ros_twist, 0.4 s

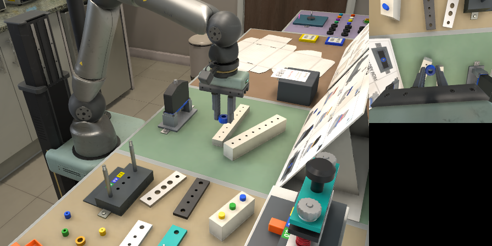R 520 -16 135, 0 0 -100, -100 -1 0, 25. Camera 824 -751 623, -42 73 -54, 88 46 -6

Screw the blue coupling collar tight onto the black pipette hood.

twist: {linear: {x: -0.126, y: 0.077, z: 0.034}, angular: {x: 0.01, y: -0.01, z: 0.72}}
gripper: {position: 0.015}
